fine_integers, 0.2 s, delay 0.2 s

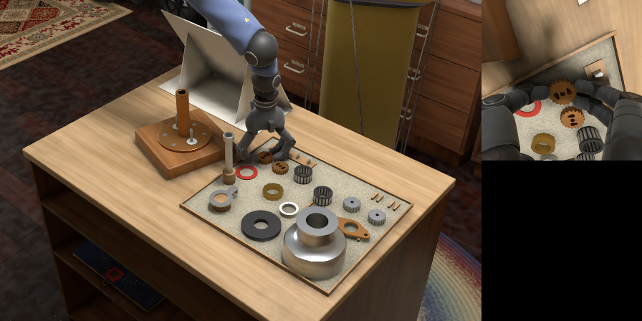R 644 -249 9, 4 2 -100, -54 84 0, 38, tips 0 -31 159, 15 29 160, -15 30 160. Base. Camera 2101 -10 1175, -77 -16 -62, -21 98 0
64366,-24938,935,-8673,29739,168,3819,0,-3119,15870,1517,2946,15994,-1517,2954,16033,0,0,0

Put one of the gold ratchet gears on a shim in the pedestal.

64355,-25037,1300,-8673,29725,157,2197,0,-2351,15599,1517,2246,15752,-1517,2299,15777,0,-1,0
